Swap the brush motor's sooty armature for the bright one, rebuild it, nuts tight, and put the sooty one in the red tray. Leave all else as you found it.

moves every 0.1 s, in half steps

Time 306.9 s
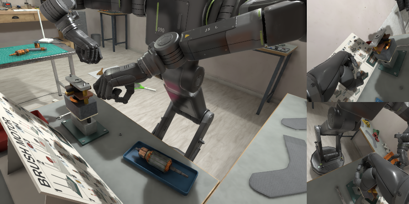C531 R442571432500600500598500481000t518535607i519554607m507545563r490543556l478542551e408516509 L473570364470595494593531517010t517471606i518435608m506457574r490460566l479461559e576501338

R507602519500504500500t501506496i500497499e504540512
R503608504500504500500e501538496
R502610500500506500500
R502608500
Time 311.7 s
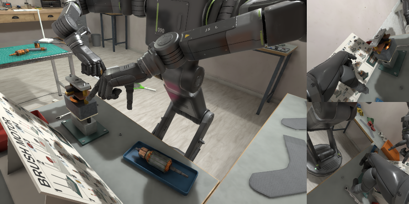C531 R442585435500600500592500460030t516516607i516578607m507543574r490540566l479539560e409520516 L473570364469595494593531517072t515513623i515395624m506457574r490460566l479461559e576501338

R502384498500574498500
R501392494500580498500e519460558
R501410482500582498500e512464535
R498436464500580500500e503470508
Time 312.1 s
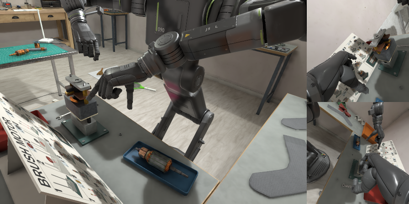C531 R442562432499600500554500416030t516516607i516578607m507543574r490540566l479539560e413513527 L473570364469595494593531517072t515513623i515395624m506457574r490460566l479461559e576501338

R497462444500582498500e492476473
R495482430502580498500
R496490422500580498500
R493492420500582500500
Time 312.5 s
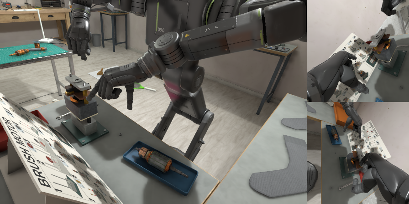C531 R441559419500600500504500400030t516516607i516578607m507543574r490540566l479539560e410508518 L473570364470595494593531517072t515513623i515395624m506457574r490460566l479461559e576501338

R493492420498582500500
R493492420498584500500
R495502420500580500500e498482363
R497516417500576500500
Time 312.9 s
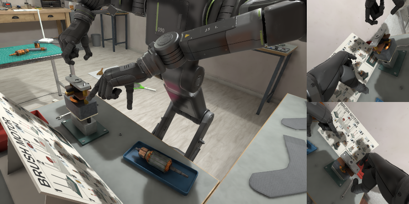C531 R440558405501600500457500410030t516516607i516578607m507543574r490540566l479539560e407505495 L473570364469595494593531517072t515513623i515395624m506457574r490460566l479461559e576501338

R498528425500564502500
R501536443500546502500
R501530467500526502500
R500518488
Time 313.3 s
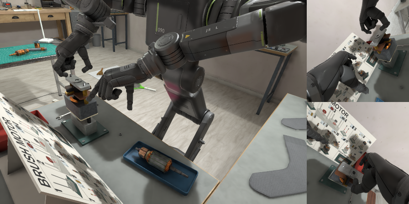C531 R439565393500600500429500429030t516516607i516578607m507543574r490540566l479539560e410507475 L473570363469595494593531517072t515513623i515395624m506457574r490460566l479461559e576501338

R500504500
hold
hold
hold
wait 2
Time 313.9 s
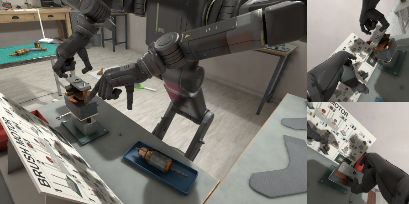C531 R439565393499600500429500429030t516516607i516578607m507543574r490540566l479539560e410507474 L473570364469595494593531517072t515513623i515395624m506457574r490460566l479461559e576501338

hold
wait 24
R500510502
R500522502
R500528502
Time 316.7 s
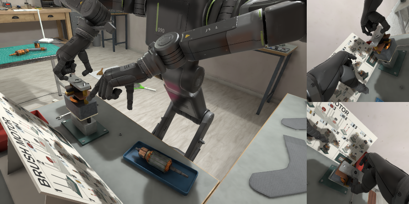C531 R439568393499600500429500429030t516516607i516578607m507543574r490540566l479539560e410509474 L473570364469595494593531517072t515513623i515395624m506457574r490460566l479461559e576501338

R500526502
R500520502
R501514504
R500506502
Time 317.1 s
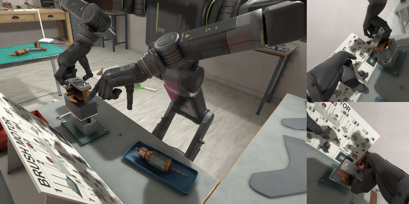C531 R439572393499600500429500429030t516516607i516578607m507543574r490540566l479539560e410511474 L473570364469595494593531517072t515513623i515395624m506457574r490460566l479461559e576501338

hold
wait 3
Rt500504499i500496500
Rt501510499i501490500
Rt501512499i501488500
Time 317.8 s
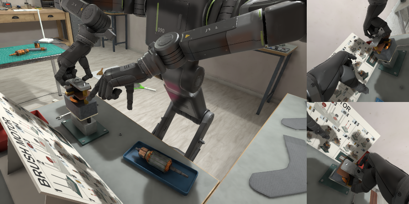C531 R439572393499600500429500429027t516518606i516576607m507543574r490540566l479539560e410512474 L473570364469595494593531517072t515513623i515395624m506457574r490460566l479461559e576501338

Rt501510500i501489500
R500498502t500497500i500501500
Rt500499499i500500498m500500498r500501498l500501498
Rt500502498i500497497m500500497r500500497l501500497
